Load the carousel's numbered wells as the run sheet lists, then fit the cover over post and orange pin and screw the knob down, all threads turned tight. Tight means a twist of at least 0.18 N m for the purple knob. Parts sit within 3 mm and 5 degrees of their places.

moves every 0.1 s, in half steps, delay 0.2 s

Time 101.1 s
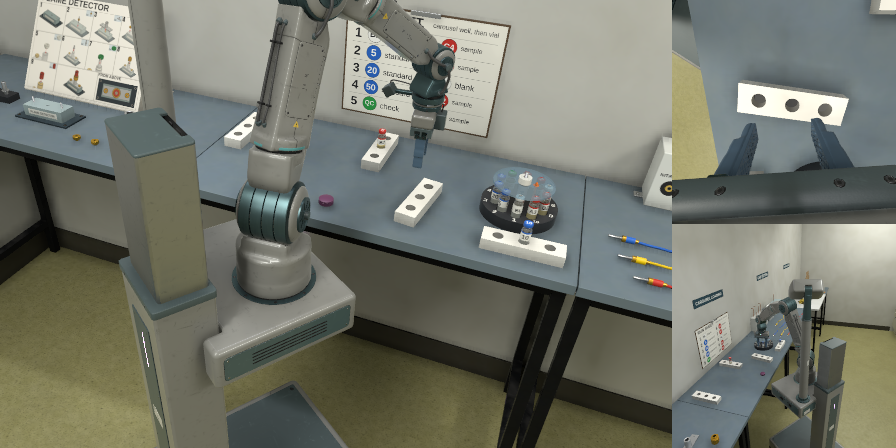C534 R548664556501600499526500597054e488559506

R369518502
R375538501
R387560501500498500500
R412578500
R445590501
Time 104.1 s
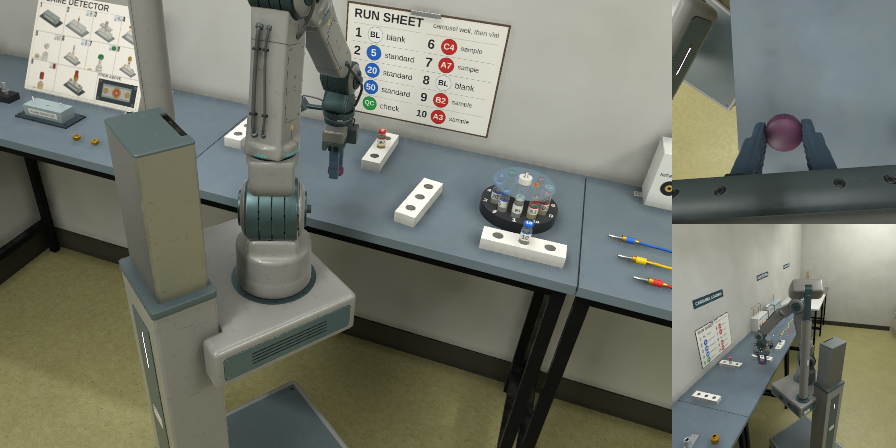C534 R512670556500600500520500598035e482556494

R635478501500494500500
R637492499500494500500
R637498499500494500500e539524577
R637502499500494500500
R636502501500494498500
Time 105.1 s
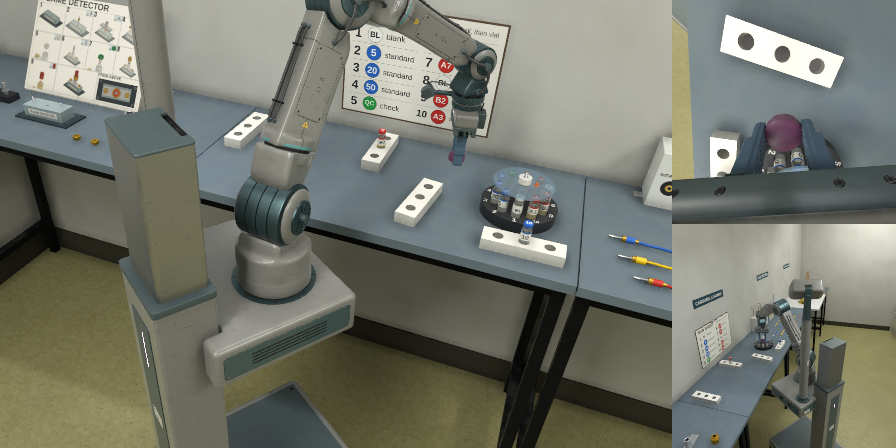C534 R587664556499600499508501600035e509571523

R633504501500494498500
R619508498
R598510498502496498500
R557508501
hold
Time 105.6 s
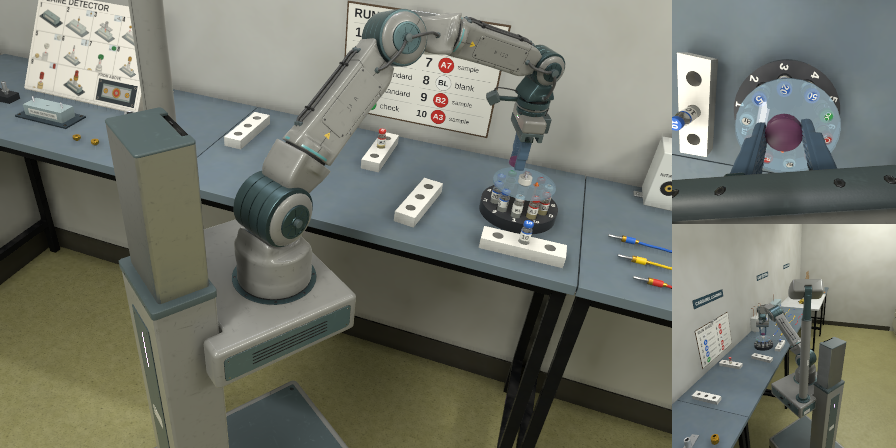C534 R618665555499600500503500600035e534589529

R500498500
R498498500
R500502500
R500510502
R500518502
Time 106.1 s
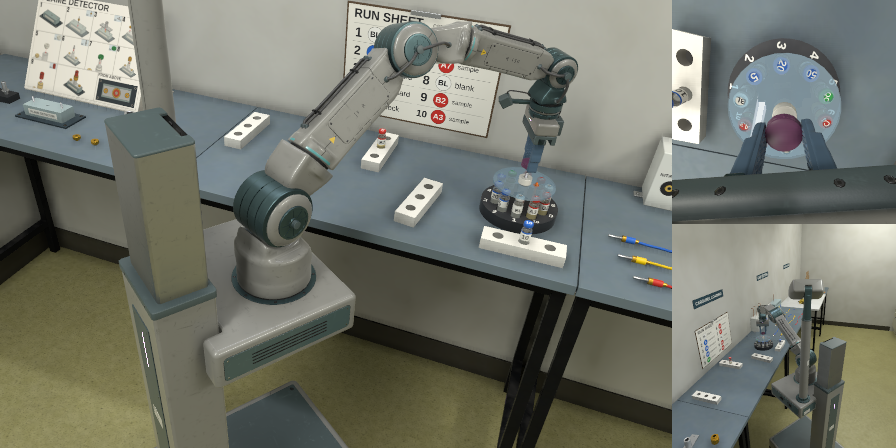C534 R618666555500600500503500600035e536591529

R500522502
R500520500
R500512500
R500508500500504500500
R500502502500524500500e496506511
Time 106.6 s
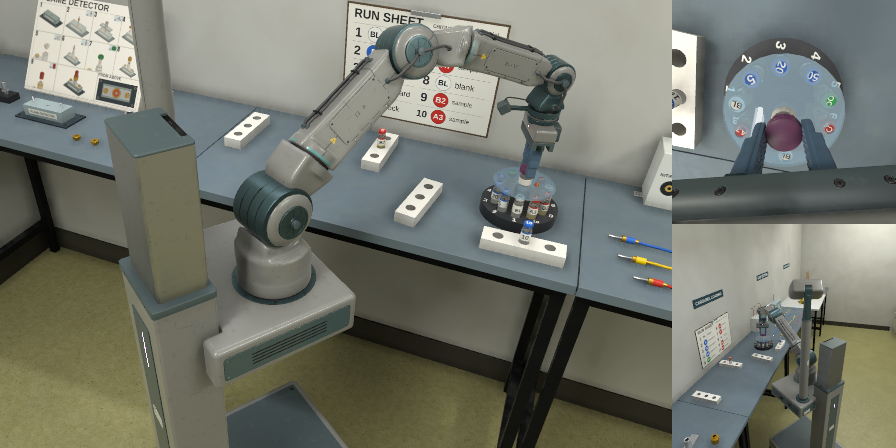C534 R618670555500600499503501600035e537592529

R500504502500548500500
R500504502500578500500
R500504502500602500500
R500504502500612500500e490514527
R500504502500614500500
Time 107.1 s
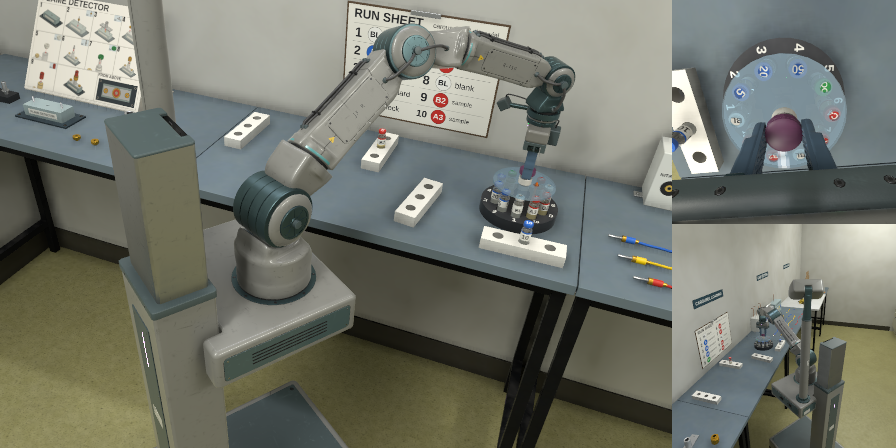C534 R618670555500600499562500579035e535594533

R500504502500614500500
R500504502500616500500e493516525
R500504502500616500500
R500504502500616500500
R500504502500614500500e495520524
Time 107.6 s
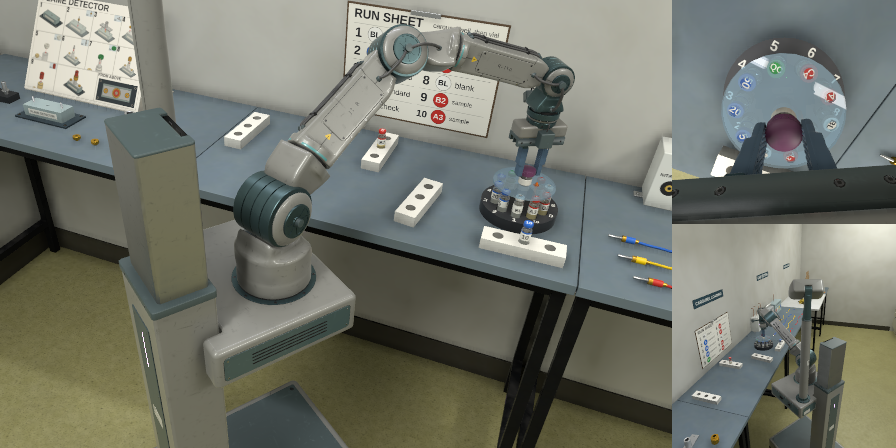C534 R618670555500600500599500486035e533597539

R500504502500614500500
R500504502500616500500
R500504502500616502500e498522520
R500504502500616502500
R500504502500614500500
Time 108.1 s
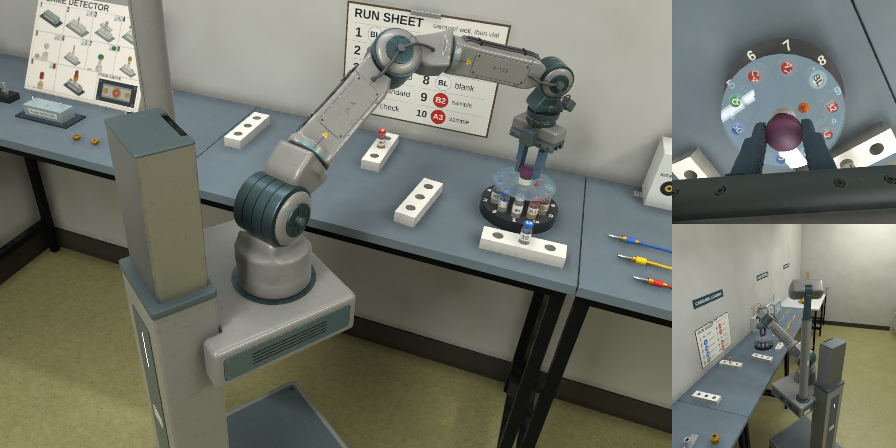C534 R618670555500600500547500412035e531602544

R500504502500614500500e496524520
R500504502500616500500
R500504502500616500500
R500504502500616500500e498522518
R500504502500614500500
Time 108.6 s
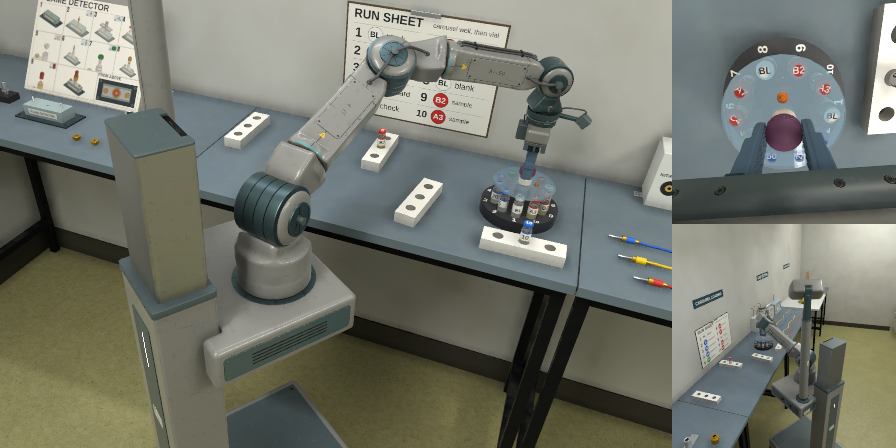C534 R618670555500600500448500415035e531607548

R500504502500614502500
R500504502500616502500e502524513
R500504502500616500500
R500504502498616502500
R500504500500608502500e502522509
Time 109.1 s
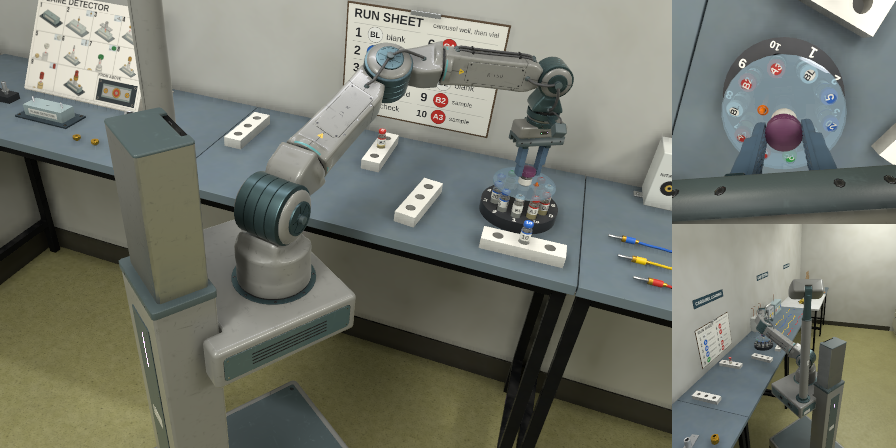C534 R619670555501600500401501513035e530612552

R500504502500568500500
R500504502500526500500
hold
hold
R500504502500500502512
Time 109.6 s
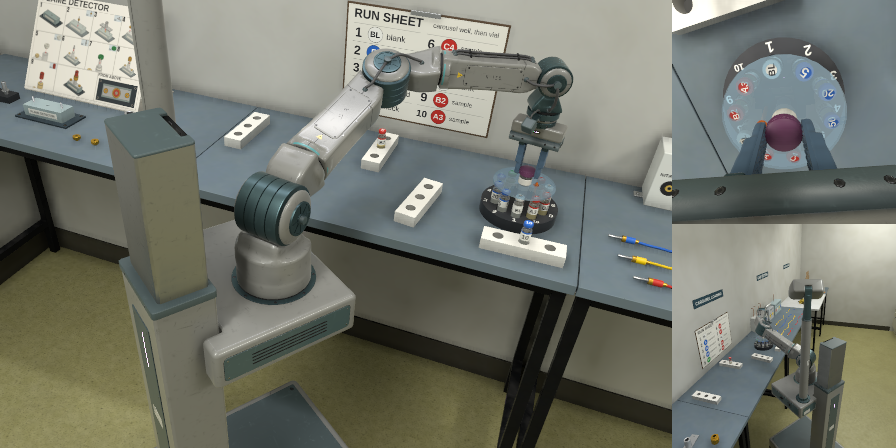C534 R619670555501600500414501551035e530615553

hold
hold
hold
R498498498500494500500
R500498498500456500500
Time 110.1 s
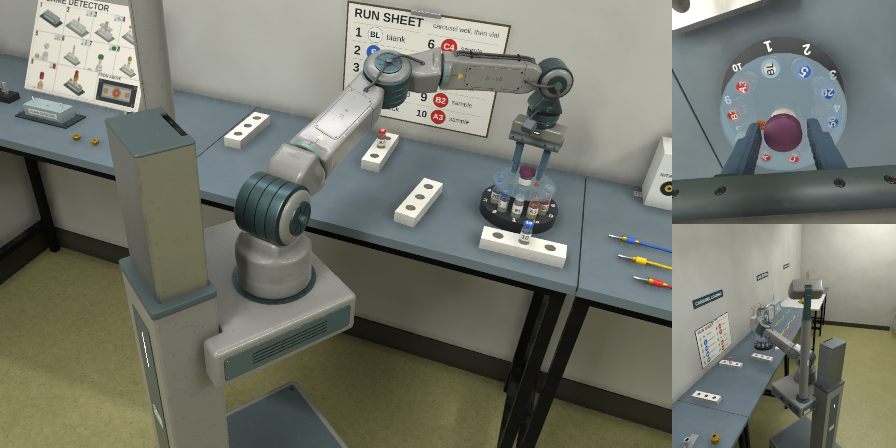C534 R618671556500600499414500551047e531615553

R500498500500414500500
R500498500502394500500e500484492
R500500500502392500500
R500500500500392500500
R500500500500390498500e500480490
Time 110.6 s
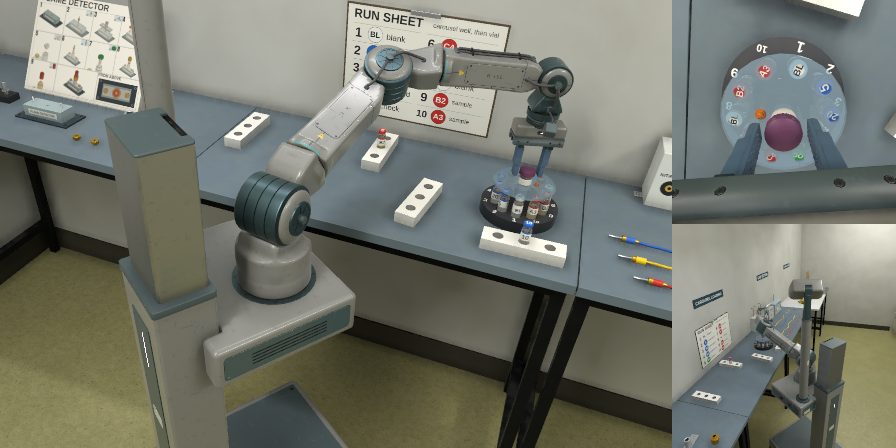C534 R618670556500600499404500473047e530611551

R500500500502390500500
R500500500500390500500e502484488
R500498498500390500500
R500498500500390500500e502484488
R500500500502390500500
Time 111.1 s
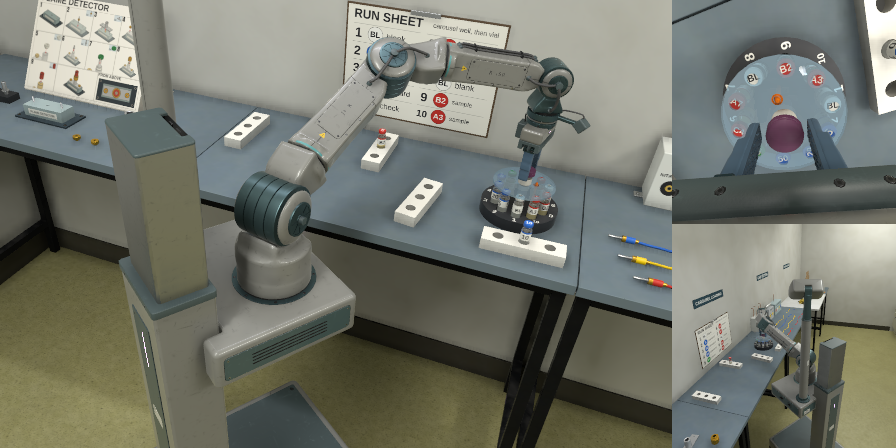C534 R618670556500600499462499408047e531606548

R500500500500392500500
R500500500500392500500e503484484
R500498500500390500500
R500500498500390500500e503486484
R500498498500390500500
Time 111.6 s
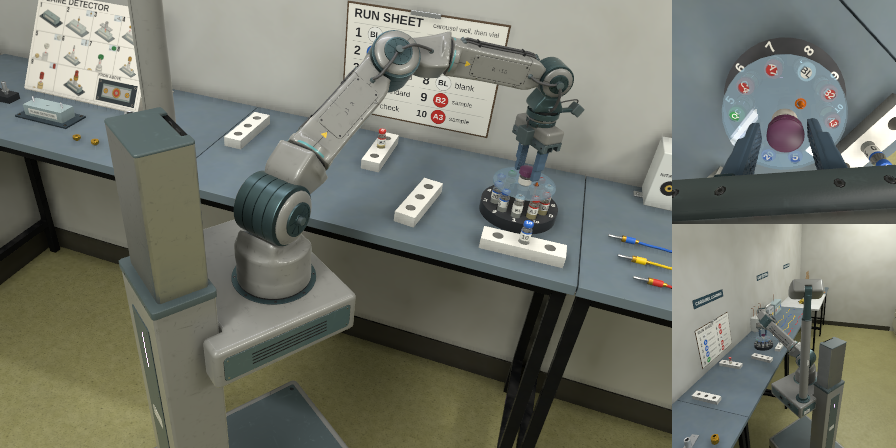C534 R619671556500600499565500424047e532602543

R500500502500390500500
R500500500502392500500e506484483
R500498500502392500500
R500500500500390500500
R500500500500390498500
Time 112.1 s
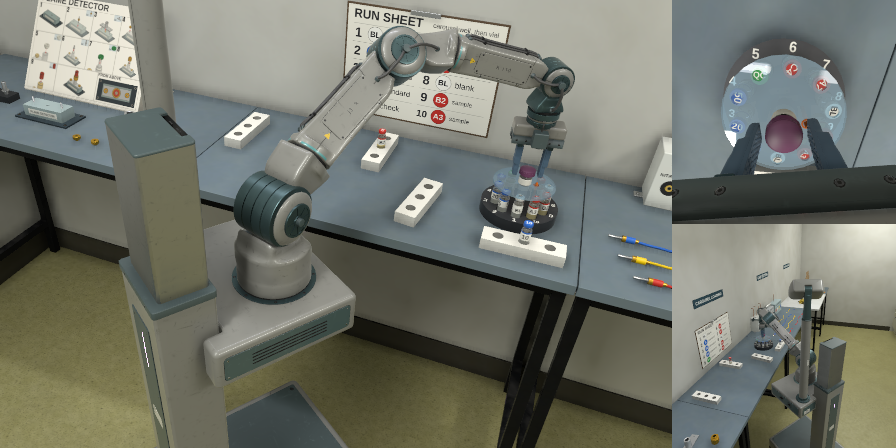C534 R618671556500600500600500504047e533597539

R500498500500392498500e504488482
R500498500500392500500
R500500500500390500500
R500500498500390500500
R500498498500398500500e508490483
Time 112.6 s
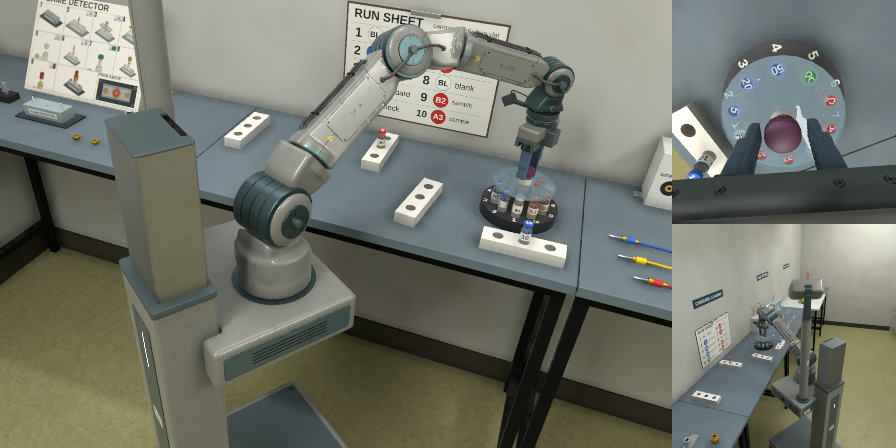C534 R618671556500600499550500587047e535594533

R502498500500436500500
R500502500500476500500
hold
hold
R500498500500500500460
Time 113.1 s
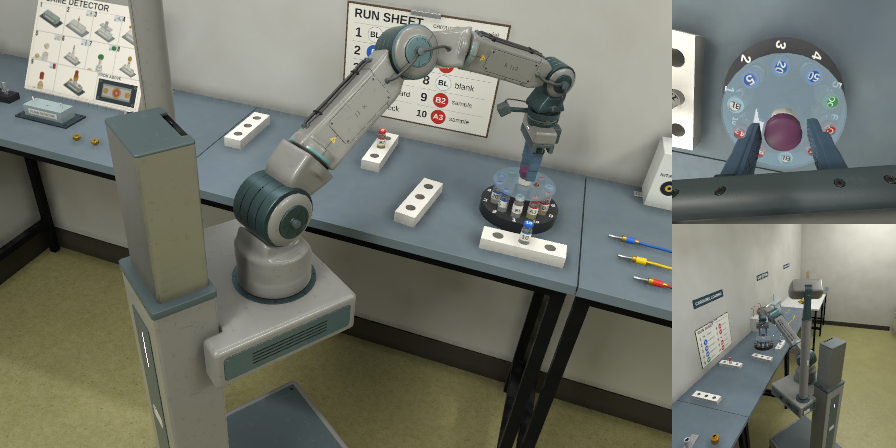C534 R618671556500600499503501600047e536593530

R500498500500500500460
R500500500500500500460
R500500502500500500490
R500500502500508500490
R500500502500546500490
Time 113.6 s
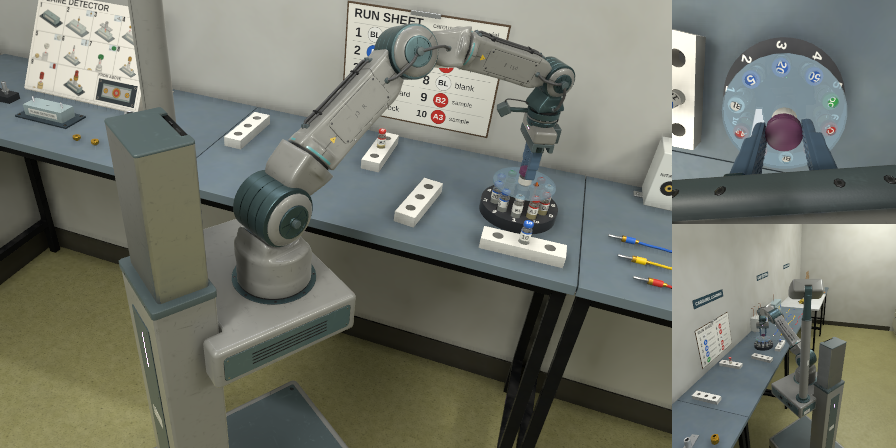C534 R618670555500600499503501600035e536593530

R500500502500586500500
R500500502500604500500e491512523
R500500502500608500500
R500500502500610500500
R500500502500610500500e491514525
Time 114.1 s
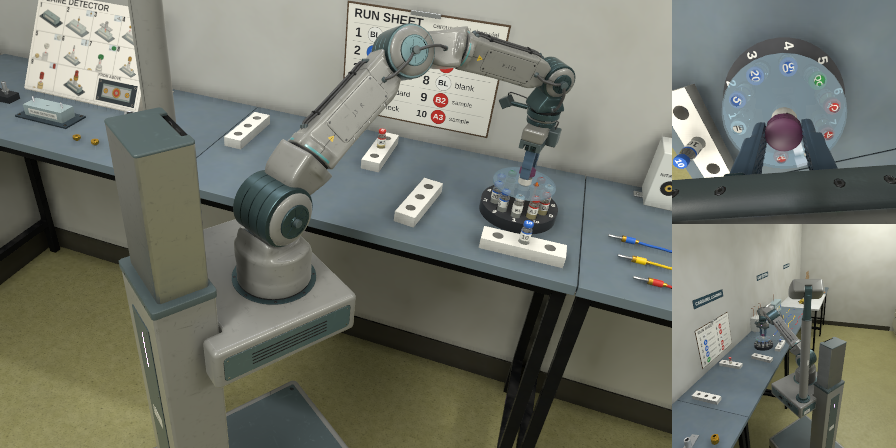C534 R618670555500600499568501574035e535595534

R500500502500610500500
R500500502500610500500
R500500502500610500500e494518521
R500500502500610500500
R500500502500610500500
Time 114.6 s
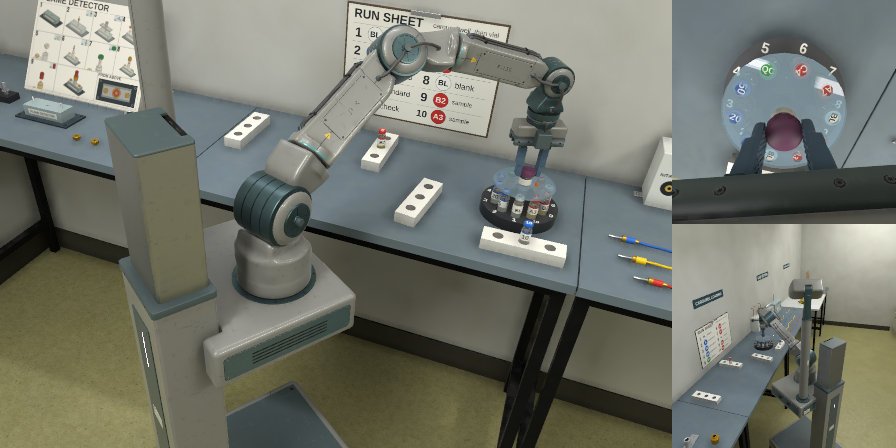C534 R618670555500600500598500482035e533598540

R500500502500608500500e496518520
R500500502500608500500
R500500502500610500500
R502500502500610500500e498520520
R502500502500610500500
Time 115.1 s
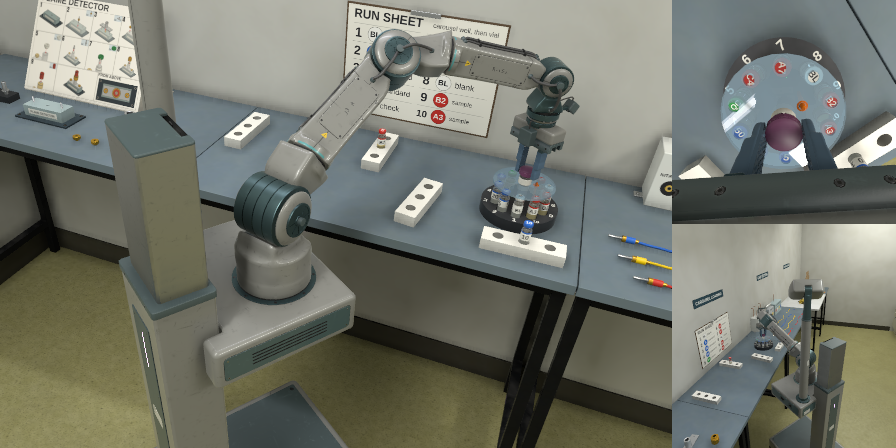C534 R618670555500600500538500407035e531602544

R500500502500610500500
R500500502500610502500e499522514
R500500502500608502500
R500500502498608502500
R500500500498610500500e499522514
